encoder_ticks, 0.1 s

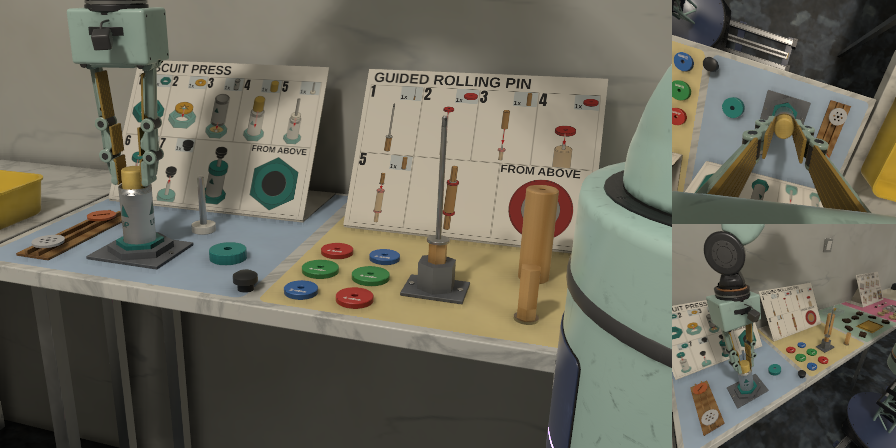R joints 26 51 92 0 37 55, 798 -372 143, 0 0 -100, 99 15 0, 36. Torso joints 228. Base. Camera 157 519 419, 30 -89 -33, -95 -32 0
2342,2630,3092,2046,2470,2679,36,228,0,0,2048

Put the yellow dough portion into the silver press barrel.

2342,2630,3093,2046,2468,2679,50,228,0,0,2048
